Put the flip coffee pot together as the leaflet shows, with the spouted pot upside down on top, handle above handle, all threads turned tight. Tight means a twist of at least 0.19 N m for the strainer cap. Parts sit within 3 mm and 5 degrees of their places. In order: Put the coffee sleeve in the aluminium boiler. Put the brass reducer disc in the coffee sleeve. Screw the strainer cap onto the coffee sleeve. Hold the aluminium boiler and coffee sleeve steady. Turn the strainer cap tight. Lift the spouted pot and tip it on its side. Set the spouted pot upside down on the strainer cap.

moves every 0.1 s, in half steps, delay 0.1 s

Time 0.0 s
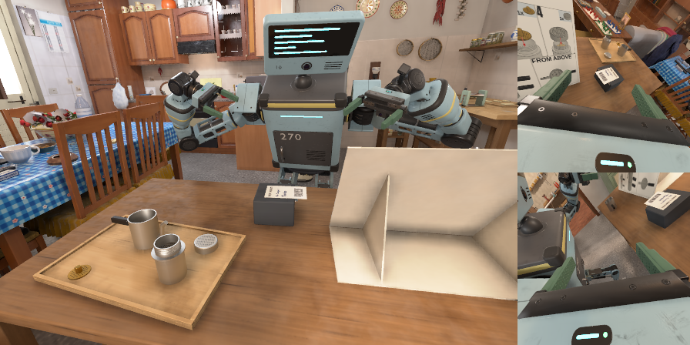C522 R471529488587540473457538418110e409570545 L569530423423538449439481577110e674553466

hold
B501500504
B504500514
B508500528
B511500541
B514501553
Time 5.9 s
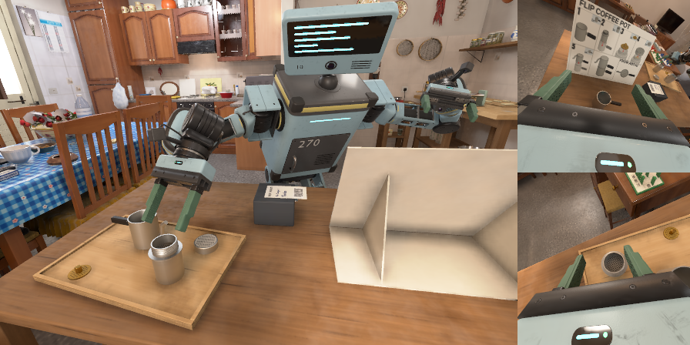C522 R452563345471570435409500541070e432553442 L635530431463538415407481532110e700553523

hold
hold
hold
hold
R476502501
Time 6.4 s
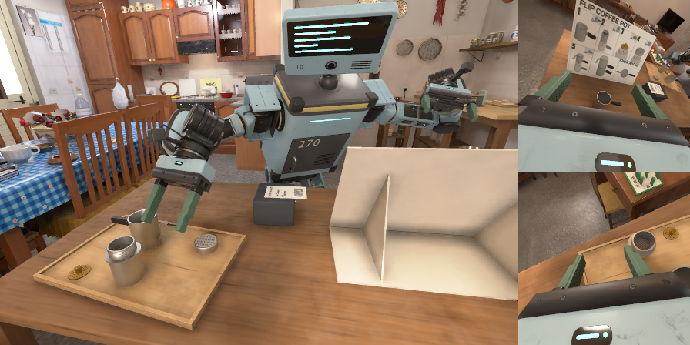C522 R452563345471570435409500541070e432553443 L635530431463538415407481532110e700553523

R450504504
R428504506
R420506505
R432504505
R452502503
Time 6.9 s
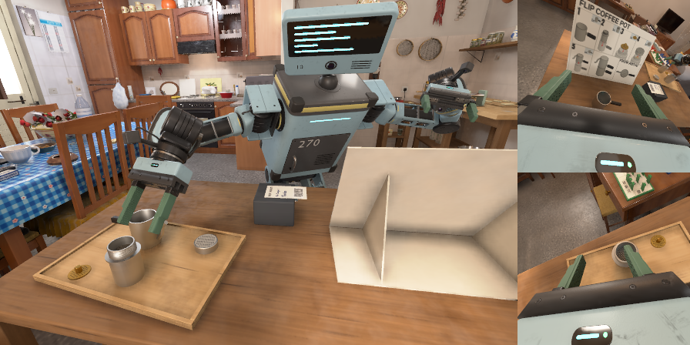C522 R437565346471570435409500541070e425548451 L635530431463538415407481533110e700553523

R474502501500500502500
hold
hold
hold
R490518500
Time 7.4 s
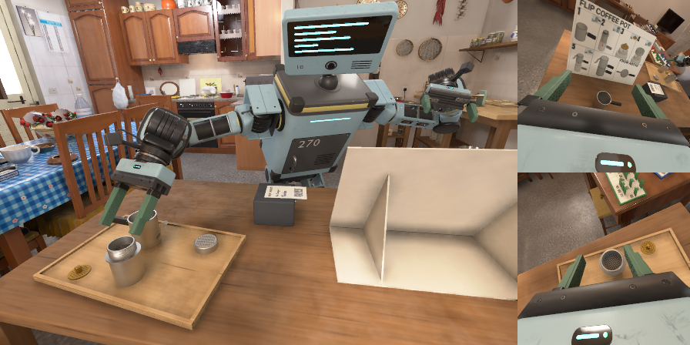C522 R432565346471570435409499541070e425547452 L635530431463538415407481532110e700553523

R482536500498502500500
R484540499
R492534500
R496532501
R500530500
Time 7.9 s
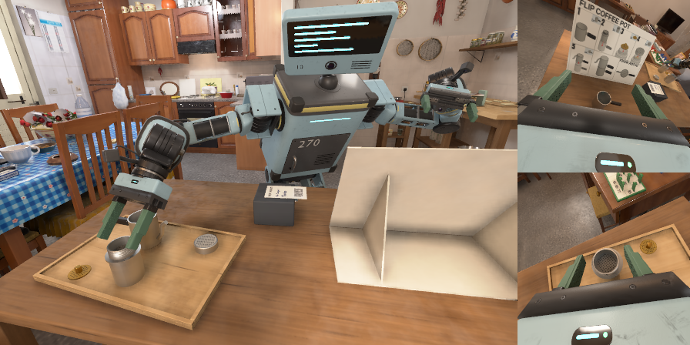C522 R429574346470570435409500542070e423547455 L635530431463538415407481533110e700553523

R502518500
hold
hold
R500498500500500498460
R500500500500500498460
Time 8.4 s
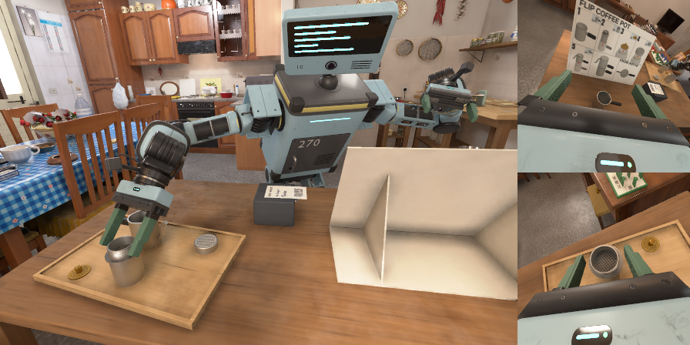C522 R429576346470570435409500542063e423548455 L635530431463538415407481532110e700553523

R498502500500500500460
R500502500500500500460
R500502500500500500490
R500502500500500500490
R500502500500500500490
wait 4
R500478500
R500452500502498500500
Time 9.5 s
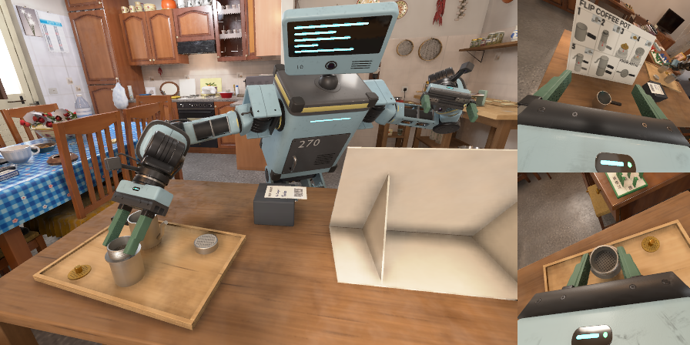C522 R429576346470570435409500542048e423547455 L635530431463538415407481532110e700553523

R504428501502492500500
R517424503504488499500
R549442513506484499500
R586470522506480501500
R603486527506478501500e504496491
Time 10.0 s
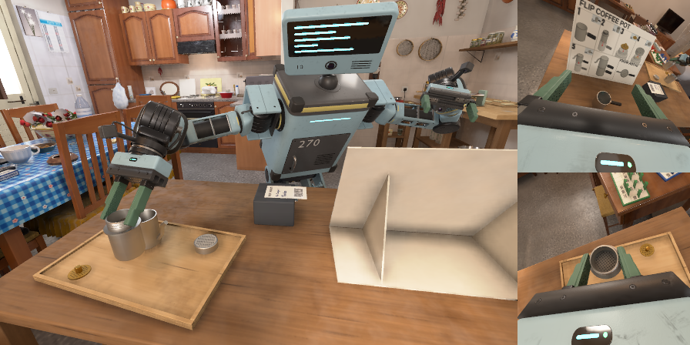C522 R436560348477572435405499532048e424546452 L635530431463538415407481532110e700553523

R607492528506478499500
R605492528506478499500
R607494528506478499500
R607494528506478499500
R605494528504478497500
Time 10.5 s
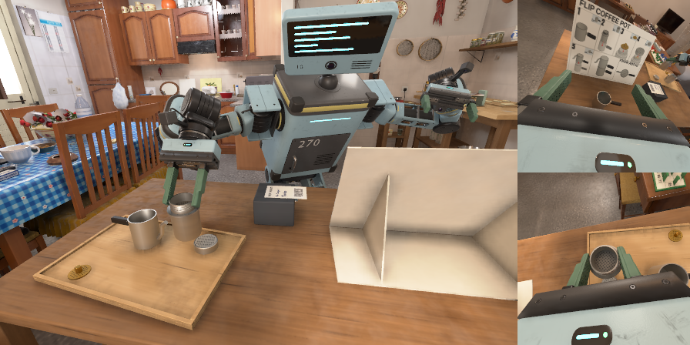C522 R465558356491576435401498512048e428549447 L635530431463538415407481532110e700553523

R605494528504478497500
R608492530504478499500
R608494530504478499500
R606492530502478500500
R605492535502478498500
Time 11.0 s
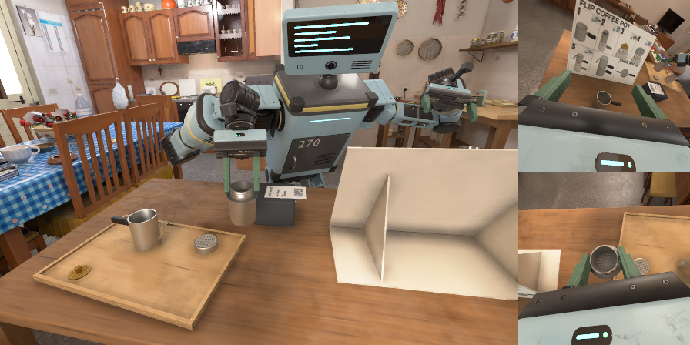C522 R494556365505578437400499491048e438554436 L635530431463538415407481532110e700553523

R603494539502478498500
R600494544502478498500
R597492548502478500500e542492463
R596492555502478500500e538480466
R593492559500478498500e535476471
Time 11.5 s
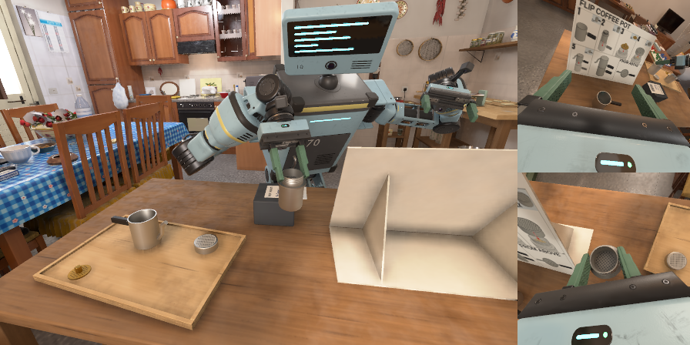C522 R521554377518578440404500471048e450553425 L635530431463538415407481532110e700553523

R593494561499478496500e539480470
R591492560499478496500e543472469
R591492560500478498500e549470468
R591490562498478498500e557478467
R594492563497478496500e563468469
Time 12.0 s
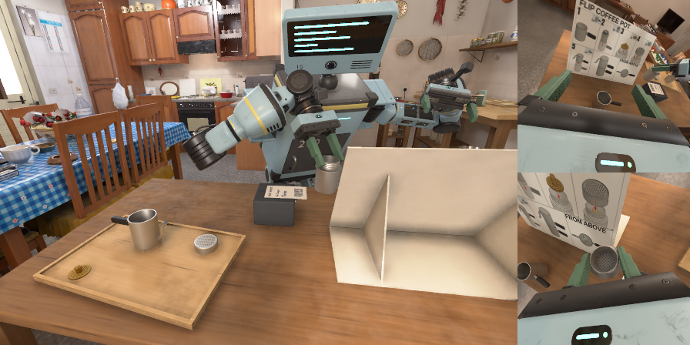C522 R546552395531577444412501452048e463547417 L635530431463538415407481532110e700553523

R591494562497478496500e564472471
R591492560497478496500e574480473
R591492562498478498500
R591490562495478497500
R589494560495478497500
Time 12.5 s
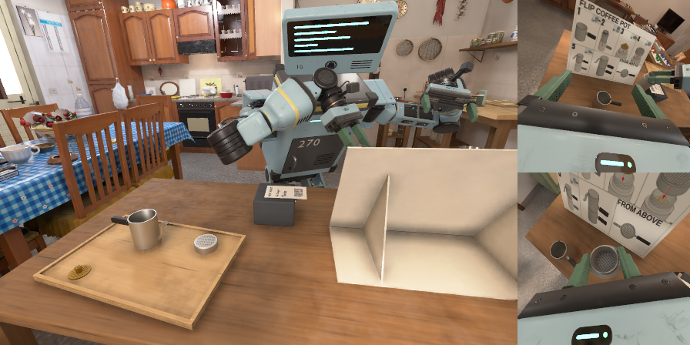C522 R570550412544575450424501435048e485541410 L635530431463538415407481532110e700553523

R587502558495478497500
R577512552495478495500
R550526535495482495500
R521536514497488496500
R505526503
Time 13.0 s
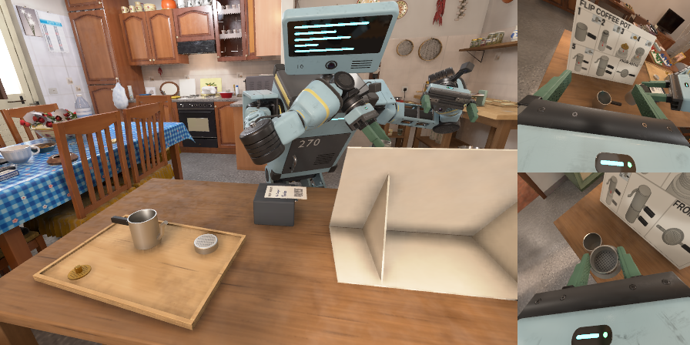C522 R589553425555571456437500423048e499544410 L635530431463538415407481532110e700553523

R500510500500498500500
hold
hold
R523500491
R550500482
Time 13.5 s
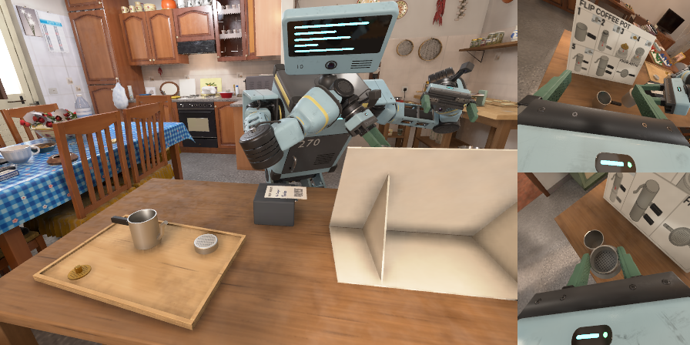C522 R589555425556571456438501422048e500545410 L635530431463538415407481533110e700553523

R573500476498500500500
R584500471
R577502475
R561504478
R538512486
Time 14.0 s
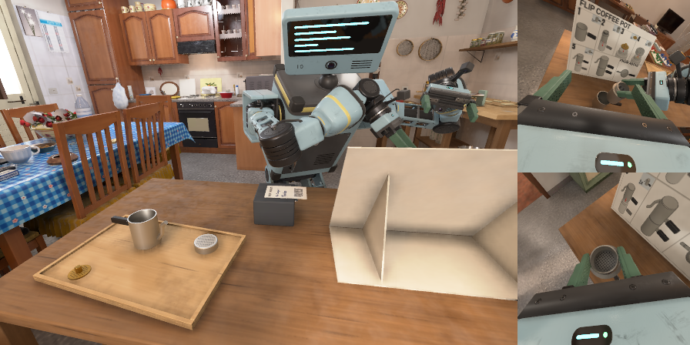C522 R609556419555571456438500422048e515544411 L635530431463538415407481532110e700553523

R517520495
R504524499e494508499
R500524500
R500516500
hold
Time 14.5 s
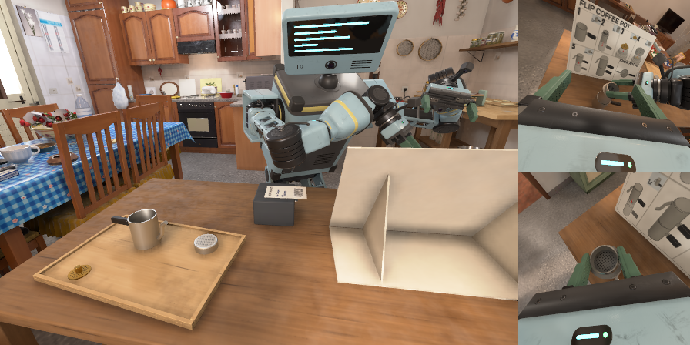C522 R613561418556570456438500421048e515546412 L635530431463538415407481532110e700553523

hold
hold
R500524498
R500548498
R500554500
